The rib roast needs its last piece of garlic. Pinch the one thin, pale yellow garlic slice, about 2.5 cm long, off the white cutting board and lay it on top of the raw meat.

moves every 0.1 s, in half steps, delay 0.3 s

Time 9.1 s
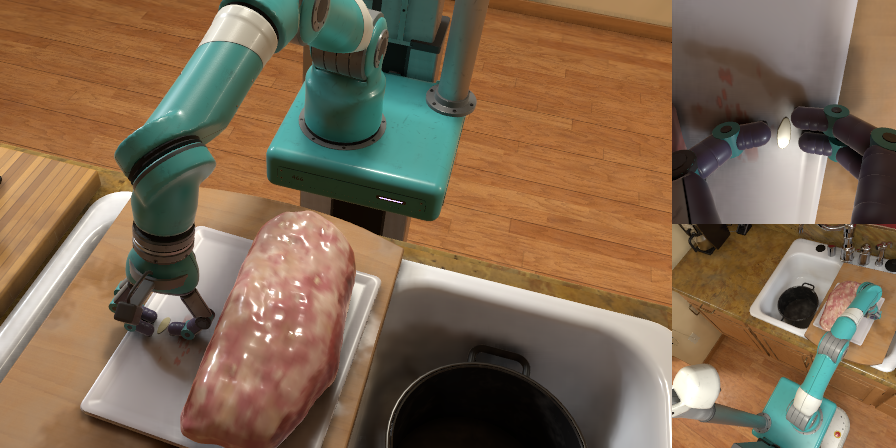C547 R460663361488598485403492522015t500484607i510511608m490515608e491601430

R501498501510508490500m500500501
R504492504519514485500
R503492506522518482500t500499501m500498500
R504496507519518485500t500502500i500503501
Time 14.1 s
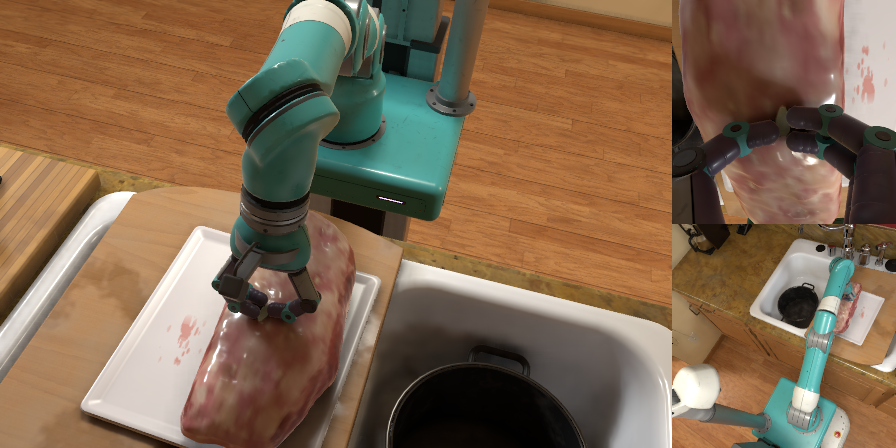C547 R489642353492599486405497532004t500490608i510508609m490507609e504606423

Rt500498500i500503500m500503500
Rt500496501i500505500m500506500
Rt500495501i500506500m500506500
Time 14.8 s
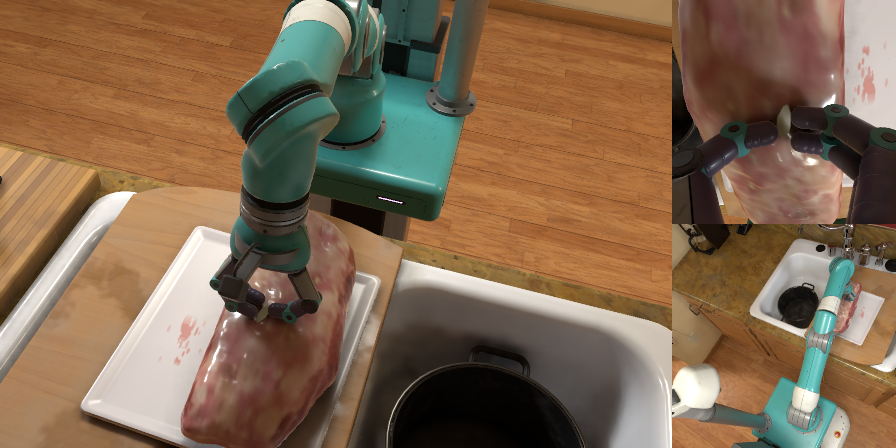C547 R489642353492599486405497532009t500488607i510512609m490511609e504606423

R500492503t500497502
R501484507t500493502i500504500m500504500
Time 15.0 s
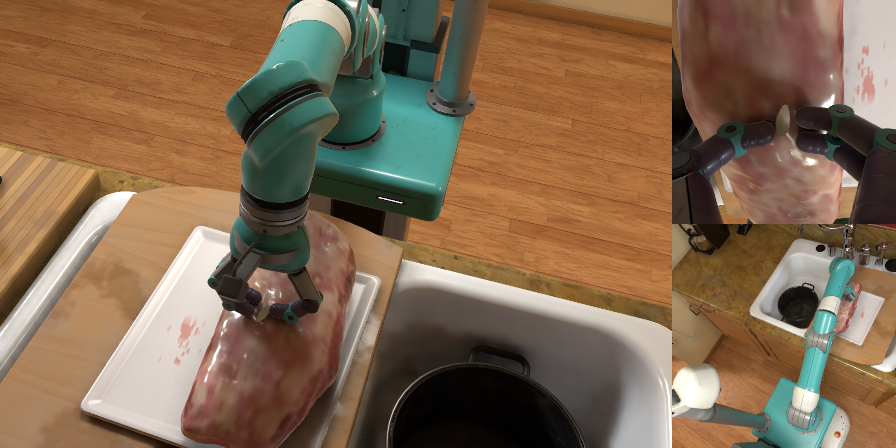C547 R489642353492599486405497532013t500487607i510514609m490514609e504606423

R504470516496500504500t500494500i500505500m500505500
R506458527488500508500t500498499i500504500m500504500
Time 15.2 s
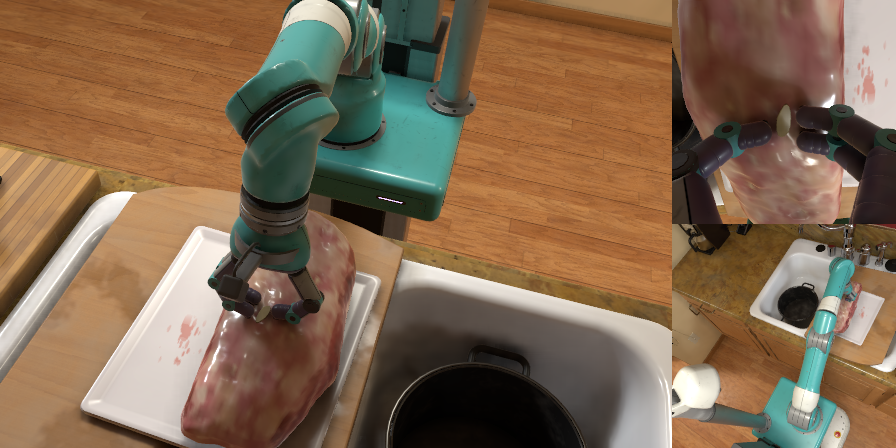C547 R489642353492599486405497532015t500485607i510514609m490514609e504605423

R506440541481500509500t500493500i500511500m500510500
R509428550478500512500t500487503i500518505m500517505
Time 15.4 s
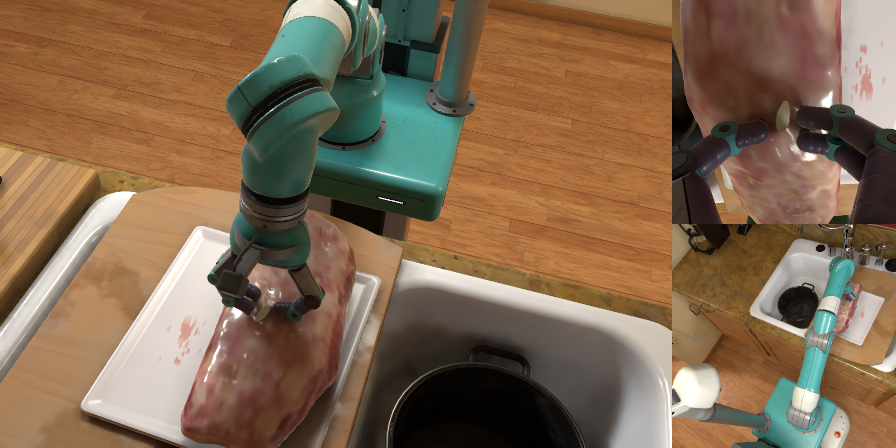C547 R489641353492599486405497532018t500482609i510514609m490515609e504605423

R510422551481500512500t500484507i500515506m500515506
R510426548486500508500i500512506m500512506
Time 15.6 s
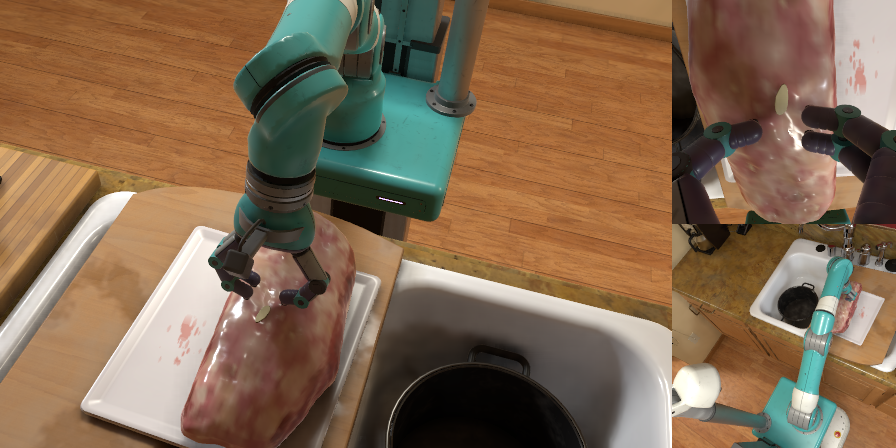C547 R490637356489598482405496532025t500479609i510518609m490518609e505597429

R506440541491500505500
R502456531494500503500
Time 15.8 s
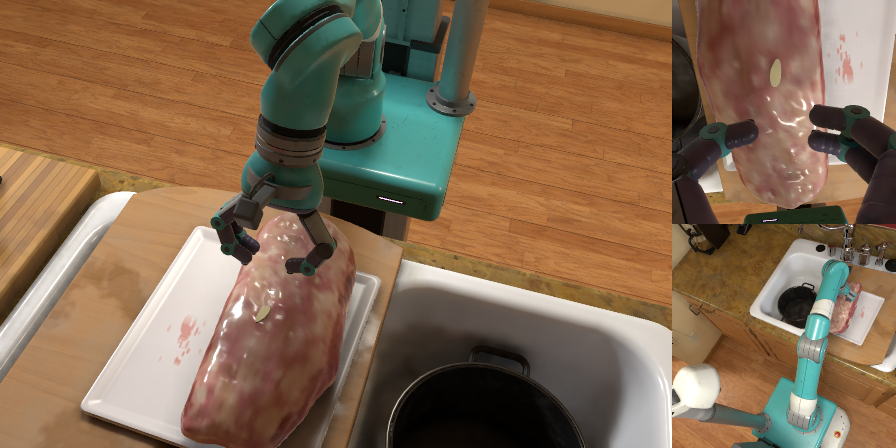C547 R491629361485596474405494532036t500474609i510525610m490524610e507588439

R502476517497500503500
hold
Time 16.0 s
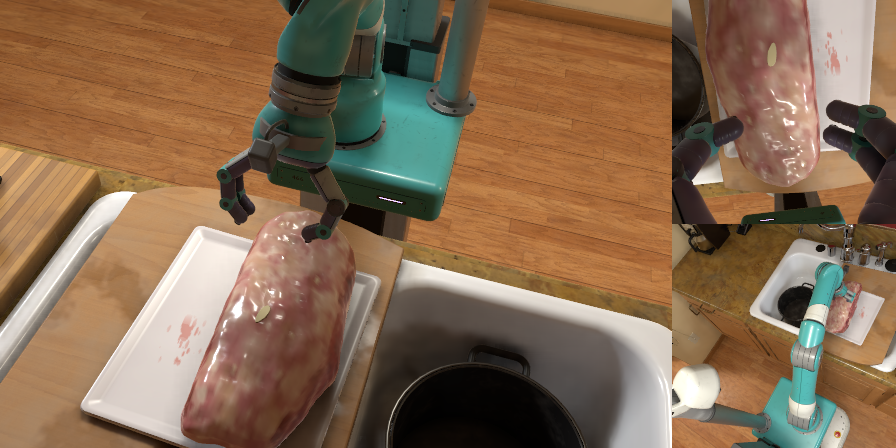C547 R492621366482593469406493533055t500465614i510534615m490534615e509582447

hold
hold
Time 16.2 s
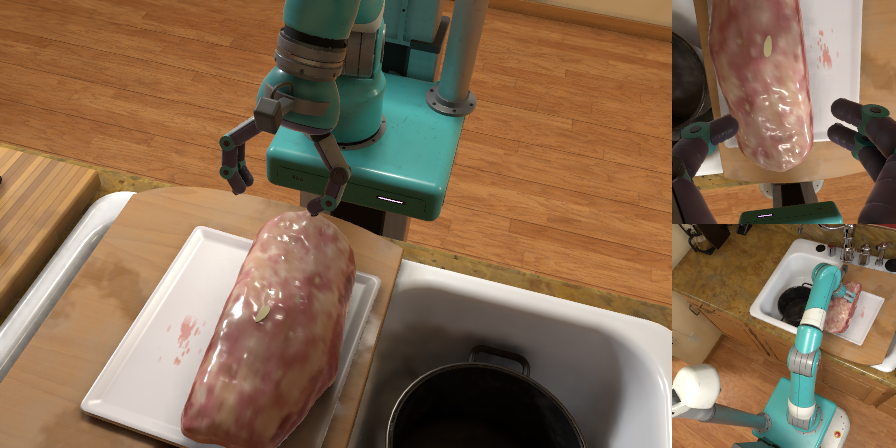C547 R492616369481592466406492533059t500463615i510536616m490536616e510580452

R500498500
hold
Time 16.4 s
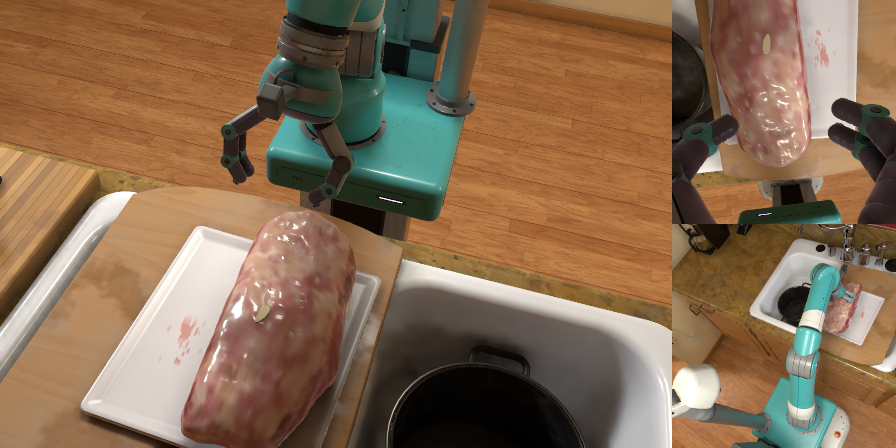C547 R492615370480592466406492533060t500463616i510537616m490536616e510579453

hold
hold
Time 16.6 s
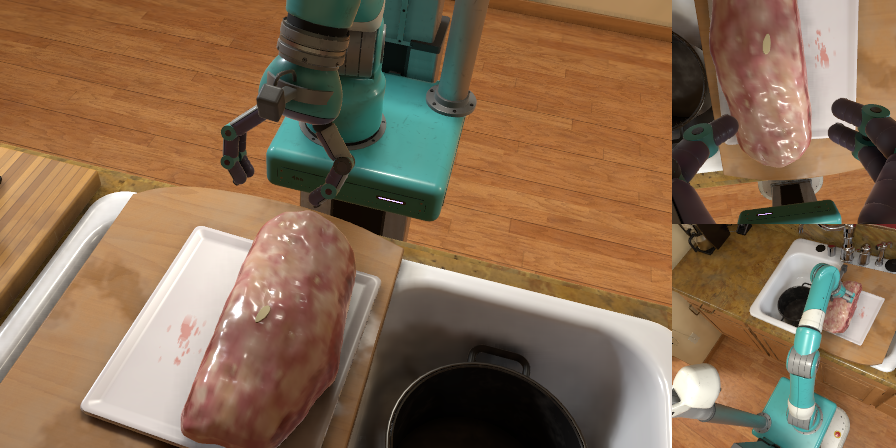C547 R492615370480592466406492533059t500463615i510537616m490536616e510579453

hold
hold
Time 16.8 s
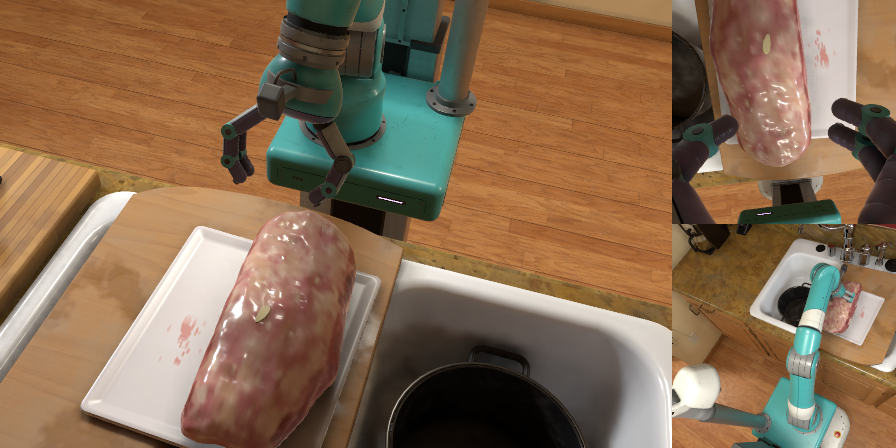C547 R492615370480592466406492533059t500463615i510537616m490536616e510580452

hold
hold
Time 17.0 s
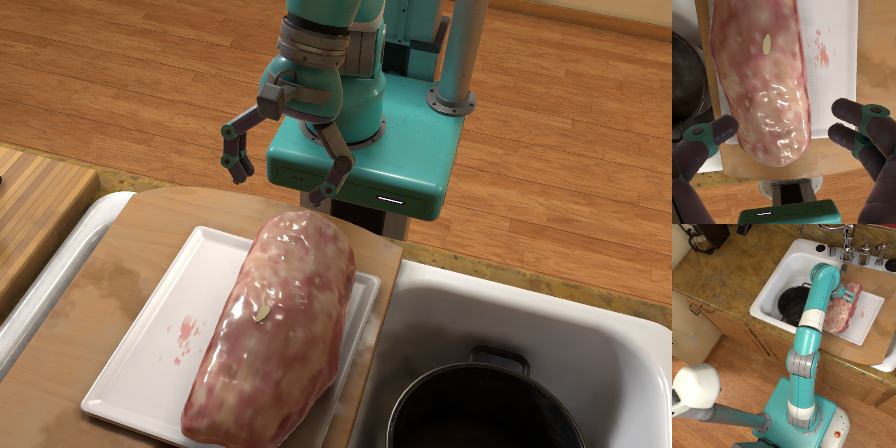C547 R492615370480592466406492533059t500463615i510537616m490536616e510580452

hold
hold
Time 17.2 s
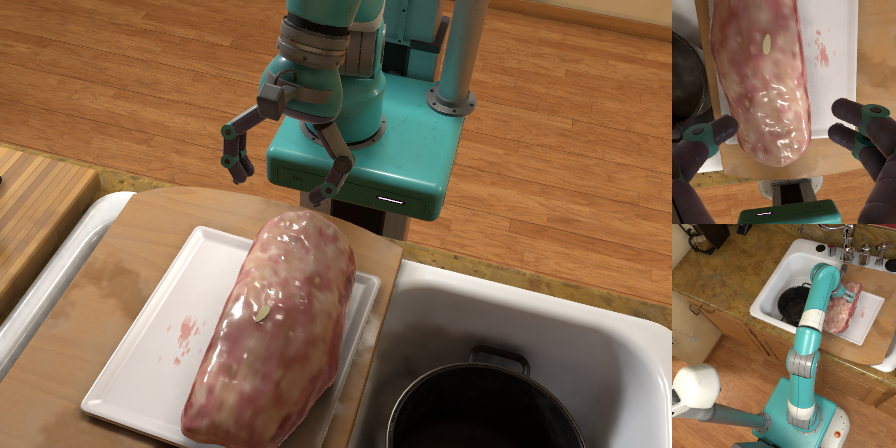C547 R492615370480592466406492533059t500463615i510537616m490536616e510580452

hold
hold
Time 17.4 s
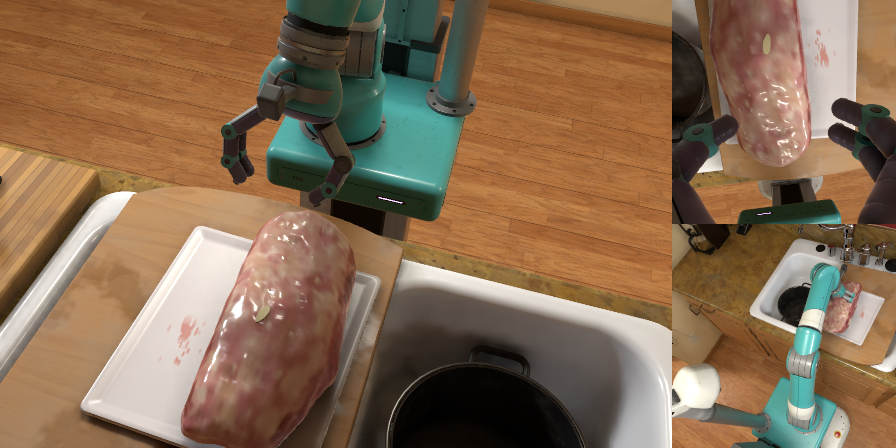C547 R492615370480592466406492533059t500463615i510537616m490536616e510580452

done
